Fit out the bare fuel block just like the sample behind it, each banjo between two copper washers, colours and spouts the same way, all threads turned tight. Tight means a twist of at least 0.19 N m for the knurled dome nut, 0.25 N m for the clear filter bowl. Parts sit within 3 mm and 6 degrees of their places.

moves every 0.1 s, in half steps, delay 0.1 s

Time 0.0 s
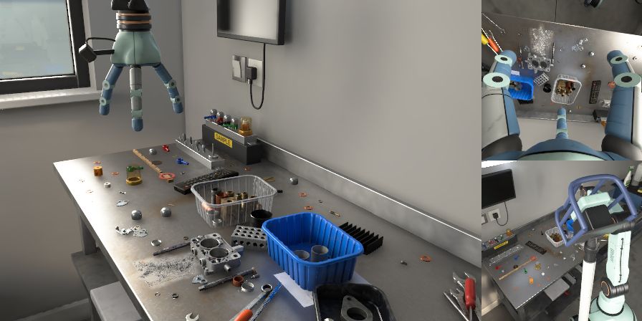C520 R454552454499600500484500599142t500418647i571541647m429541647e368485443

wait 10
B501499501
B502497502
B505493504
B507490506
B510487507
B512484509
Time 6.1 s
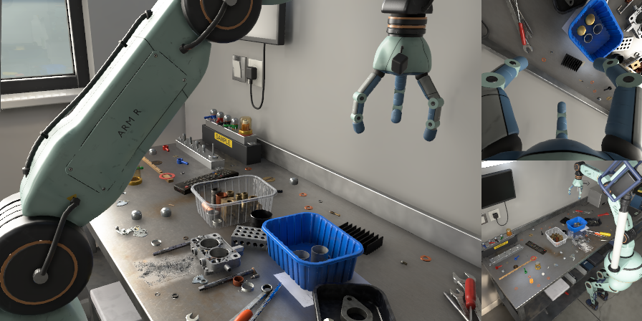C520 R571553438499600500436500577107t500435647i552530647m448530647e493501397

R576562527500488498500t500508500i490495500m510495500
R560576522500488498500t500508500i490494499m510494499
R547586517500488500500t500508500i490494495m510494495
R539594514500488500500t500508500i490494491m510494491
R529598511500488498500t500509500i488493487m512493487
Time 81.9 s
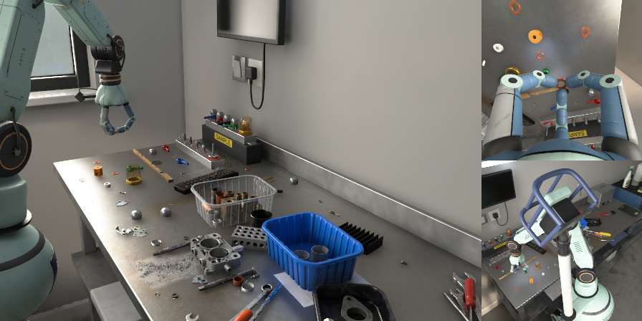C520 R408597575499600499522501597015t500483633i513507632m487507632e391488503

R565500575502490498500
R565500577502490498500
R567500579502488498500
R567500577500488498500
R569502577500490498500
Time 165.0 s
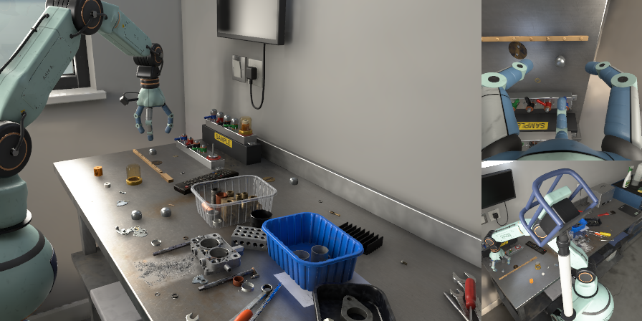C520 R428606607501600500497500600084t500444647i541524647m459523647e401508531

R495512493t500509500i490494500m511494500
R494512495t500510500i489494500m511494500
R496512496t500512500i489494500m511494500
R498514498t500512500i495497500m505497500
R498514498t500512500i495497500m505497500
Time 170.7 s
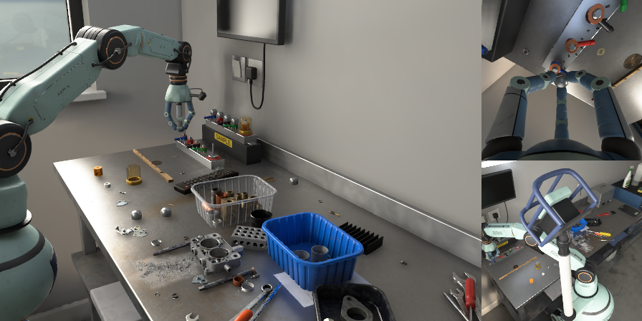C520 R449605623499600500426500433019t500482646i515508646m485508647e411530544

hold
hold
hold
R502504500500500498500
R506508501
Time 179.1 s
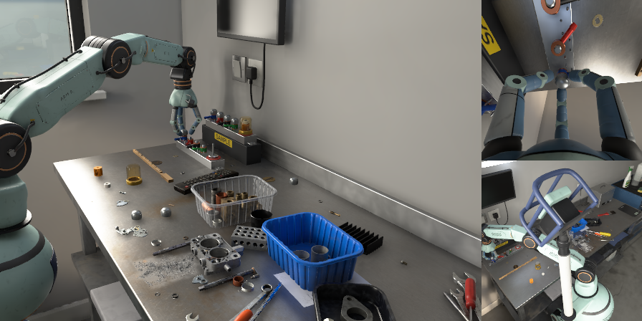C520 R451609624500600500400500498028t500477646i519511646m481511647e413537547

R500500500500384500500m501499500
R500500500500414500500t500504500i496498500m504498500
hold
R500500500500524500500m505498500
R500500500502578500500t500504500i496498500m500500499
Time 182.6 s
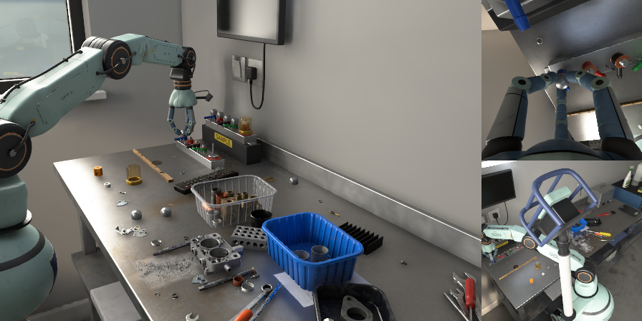C520 R451610624500600500472500404018t500484646i515508646m484509647e413537547

R500500498500448500500t500499500i501501500m499501500
R500498498500404498500t500497500i503502500m497502500
R500500500500386498500t500497500i503502500
R498500500498384500500m498502500
R498500500498380500500i502501500
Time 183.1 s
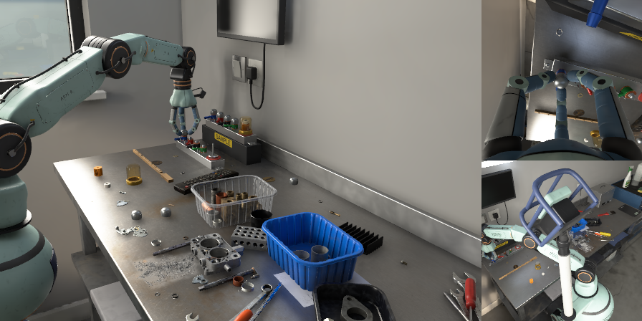C520 R451610624500600500541500409025t500480646i518509646m481510647e413537547

R500500500500380498500
R500500500500382498500t500499500i501501500
R500500500500384500500i501501500
R500500500500382500500t500499500
R500500500500384500500t500499500
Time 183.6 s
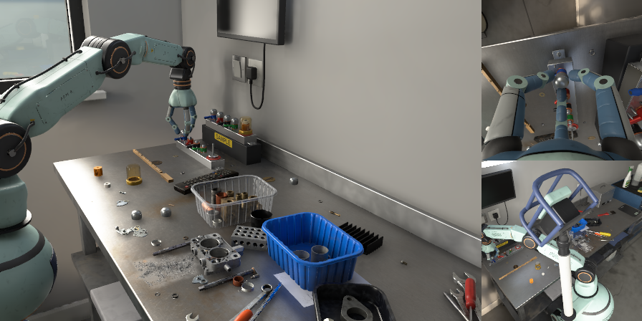C520 R451610624500600500600500498028t500479646i519510646m480511647e413537547

R500500500498382498500i500501500
R500500500498384498500
R500500500500382500500
R500500500500380500500
R500500500500382498500
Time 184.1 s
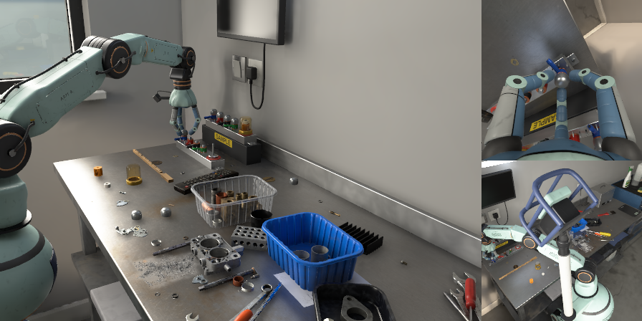C520 R451610624500600500545500589029t500478646i519511646m480511647e413537547

R500500500498384498500
R500500500498382500500
R500500500500382500500
R500500500500382498500
R500500500500382498500
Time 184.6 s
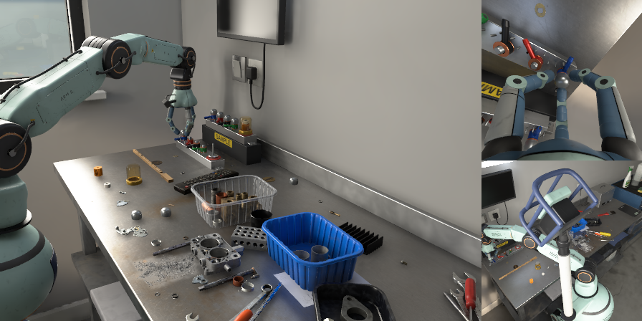C520 R451610624500600500439500579029t500478646i519511646m480511647e413537547

R500500500498384500500
R500500500498382498500
R500500500500380498500
R500500500500382500500
R500500500500382500500
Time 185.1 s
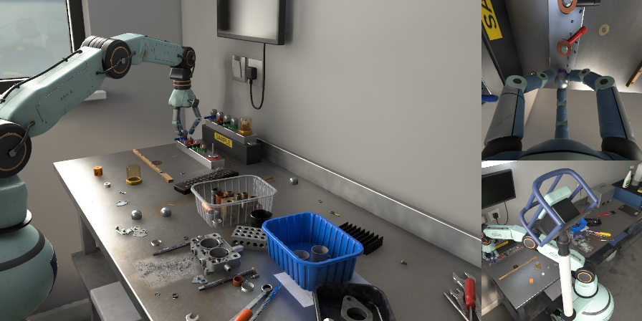C520 R451610624500600500402500480029t500478646i519511646m480511647e413537547

R500500500500392498500t500504500i496498500m505497499
R500500500500432498500
R500500500500486500500t500504500i496498500m505497500
R500500500500548502500t500504500i496497500m500501500
R500500500500594500500t500499500i496497500m499501500
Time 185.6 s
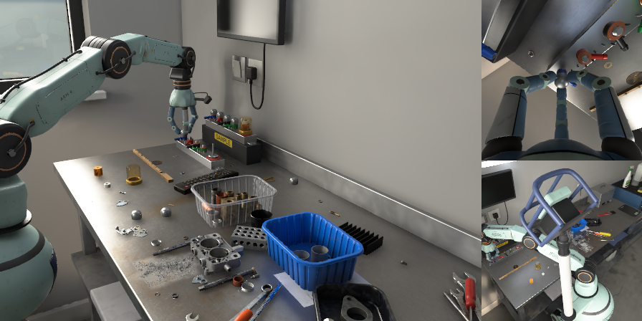C520 R451610624500600500427500431021t500481646i516510647m484509647e413537547

R502500500500614500500t500501499i498499499m503498498
R500500500502616502500t500505498i493497496m509493496
R500502500502616502500t500510496i488494493m514491493
R500500500500618500500t500510495i486493492m514491492
R500500500500620500500m514491493
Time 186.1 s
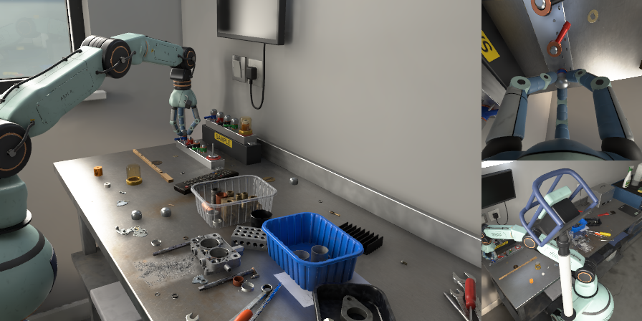C520 R451610624500600501405500530018t500483646i515507646m485510646e413536546

R500500500500620502500t500509496m513491493
R500498500500620502500
R500498500500616502500i486495493
R500498500500616502500
R502498500500618500500
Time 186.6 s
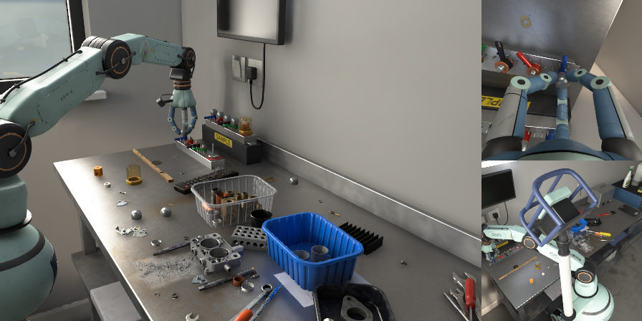C520 R451610624500600500487500599018t500483646i516507646m486509646e413537547

R502498500502618500500
R500498500502618500500
R500498500500618502500
R502498500500618502500
R502498500502620500500
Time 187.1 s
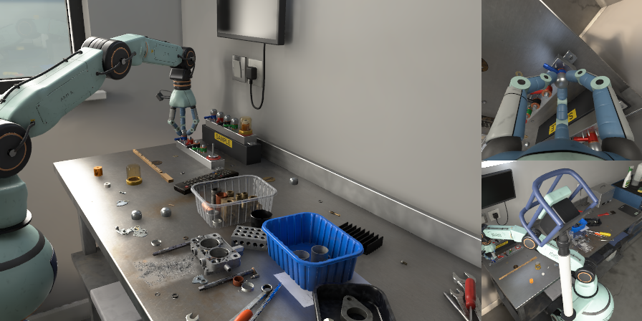C520 R451610624500600499584501555018t500483646i516507646m486509646e413537547

R500498498502618500500
R500498500502616500500
R502500500500616502500
R500498500500616502500
R500498500500618500500
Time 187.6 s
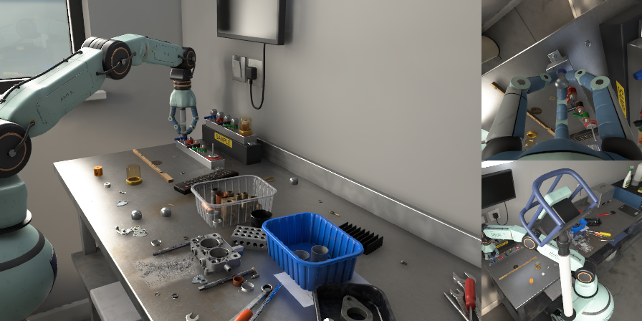C520 R451610624499600500586500448018t500483646i515507646m486509646e413537547

R500498498500618500500
R500498500502616500500
R502498500502620500500
R500498498500610500500
R500500500500566500500
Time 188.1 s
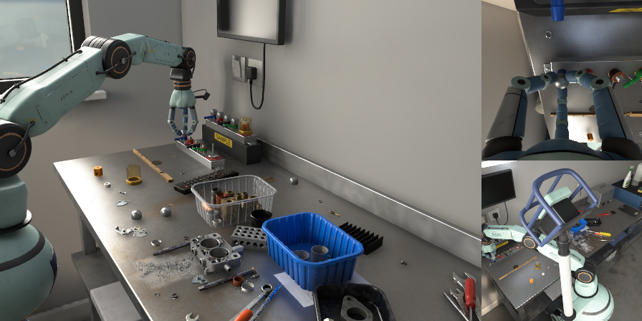C520 R451610624500600500492500400018t500483646i515507646m486509646e413537547

R500498500500524500500
R500498498500504500500
hold
hold
Rt500507497i490497496m510493495
R500498500500490500500t500503499i496499499m503498499
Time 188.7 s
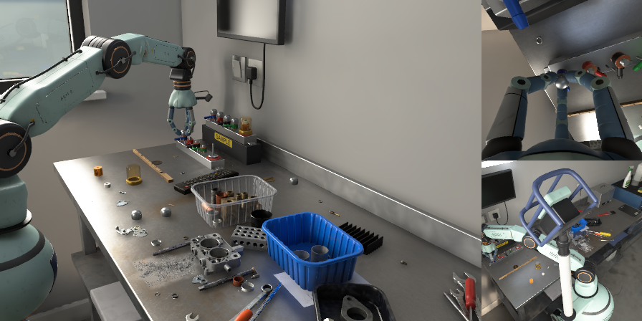C520 R451610624500600500472500404018t500483646i515507646m486509646e413537547

R500498500500448500500t500499500i501501500m499501500
R500500500500406500500t500497500i503501500m497502500
R500500500498386498500t500497500
R500500500500382498500i502500500
R500500500500380500500
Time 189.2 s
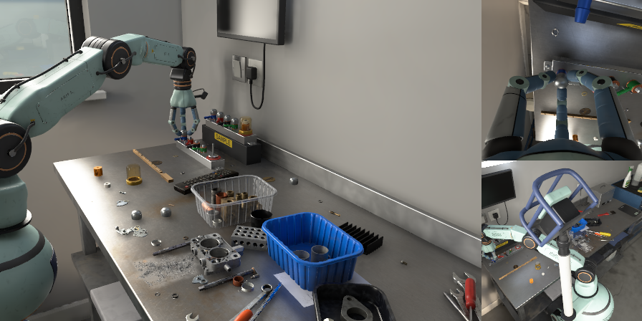C520 R451610624500600500531500405024t500480646i518508646m483510646e413537547

R500500500500382500500t500499500i501502500m499501500
R500500500500382498500t500499500m499500500
R500500500500382498500i501502500
R500500500498384500500t500499500m499500500
R500500500498382500500
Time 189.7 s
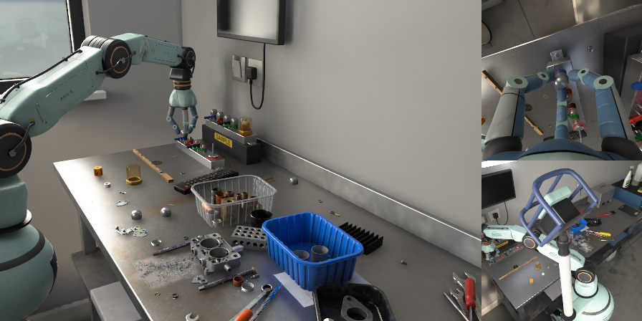C520 R451610624500600500599500487027t500479646i519510647m482511646e413537547

R500500500500382498500
R500500500500384498500
R500500500500384500500
R500500500498382500500
R500500500498382500500
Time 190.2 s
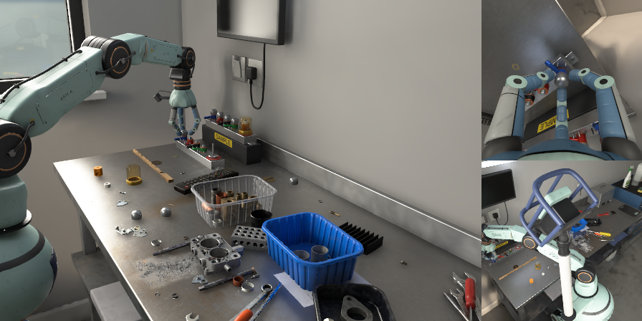C520 R451610624500600500555500583028t500478646i519511647m481511647e413537547

R500500500500384500500
R500500500500384498500
R500500500500382498500
R500500500500384500500
R500500500500382500500
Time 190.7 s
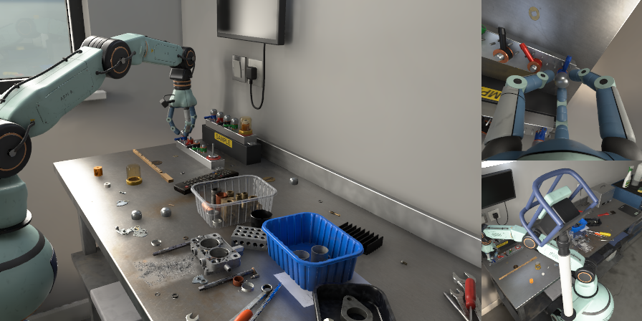C520 R451610624500600500449500586028t500478646i519511647m481511647e413537547

R500500500500380498500
R500500500500384498500
R500500500498384498500
R500500500498382498500
R500500500500380498500
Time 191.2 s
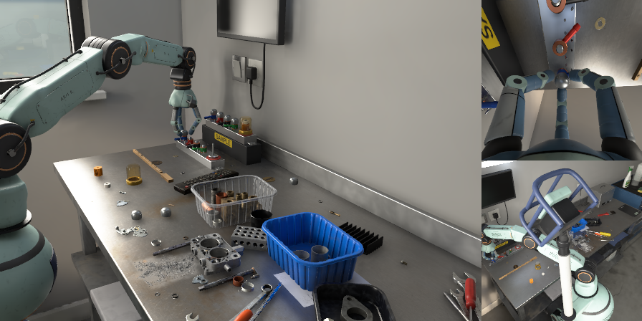C520 R451610624500600500400500492028t500478646i519511647m481511647e413537547

R500500500500388500500t500504500i496498500m504497500
R500500500500434500500
R500500500500488500500t500505500i495498500
R500500500500548500500t500505500i495498500m505497500
R500500500500594500500t500501500i499500500m501499500
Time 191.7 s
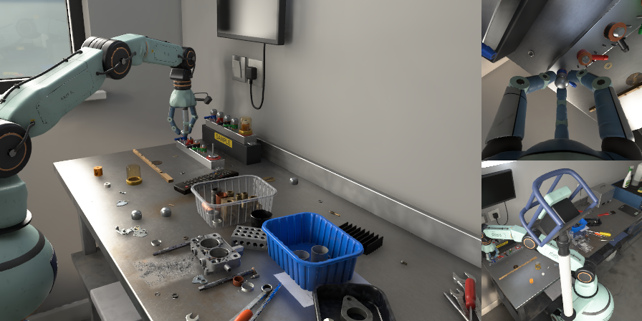C520 R451610624500600500431500427021t500481647i516509647m483509647e413537547

R500500500502616500500t500504498i494497497m506496497
R500502500502616500500t500508495i489494493m511493493
R500500500500618502500t500511494i485492491m514491491
R500500500500616502500t500510495i485493492
R500500500500620502500i485494493m513491493
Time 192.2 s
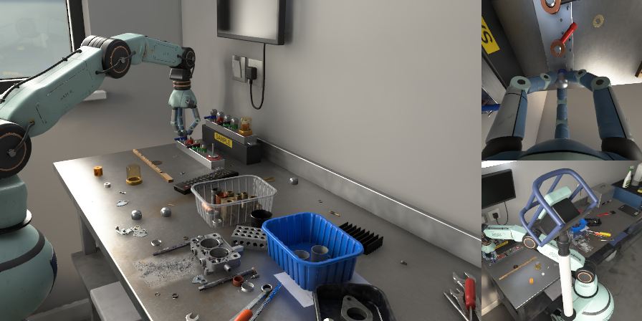C520 R451610624500600500402500520018t500483646i516507646m485509646e413537547

R500498500500616502500t500509496i485495493m512491493
R500498500500618500500
R500498500500620500500
R500498500502620500500
R502498500502618502500
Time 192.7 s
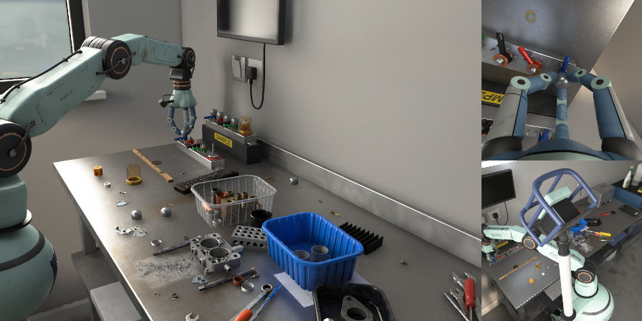C520 R451610624500600500476500597018t500483646i516507646m485509646e413537547

R500498500500616502500
R500500500500620500500
R500498500500620500500
R500498500502618502500
R502500500502618502500
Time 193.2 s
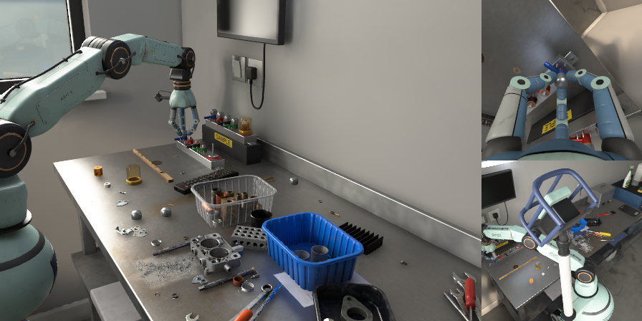C520 R451610624500600500577500564018t500483646i516507646m485509646e413537547

R502498498500620500500
R500498500500618500500i485496493
R500498500500616500500
R500498500500616500500
R500500500502620500500
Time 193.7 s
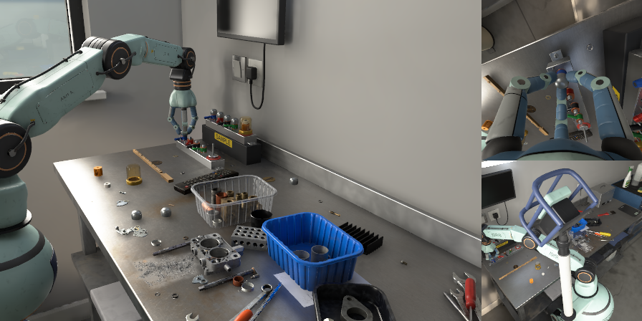C520 R451610624500600500591500459018t500483646i515508646m485508646e413537547

R500498500502618500500
R500498498500616502500
R500500500500620502500
R500498500500612500500
R500498500500568500500
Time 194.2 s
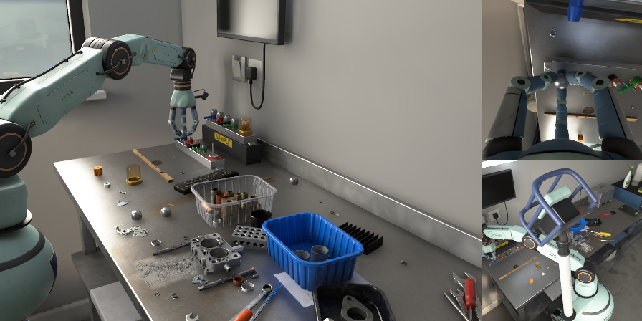C520 R451610624500600500502500400018t500483646i515508646m485508646e413537547

R500498500500526500500
hold
hold
hold
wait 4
R500496500502498500500t500505498i493497497m507496497
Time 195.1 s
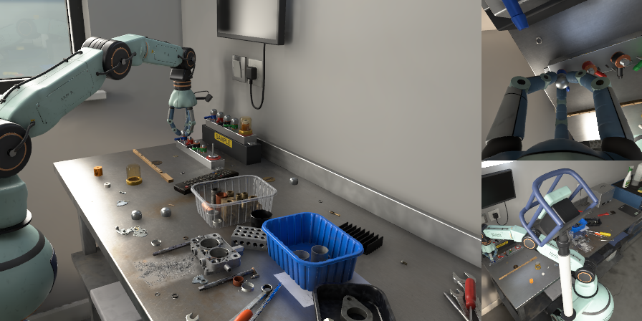C520 R451610624500600500472500404018t500483646i515508646m485508646e413538547

R500496500500490500500t500499500i499500500m501500500
R500498500500450500500t500498500i502501500m498501500
R500498500500406500500t500497500i503502500m497501500
R500498498500386498500m498501499
R500502498500380498500t500498500
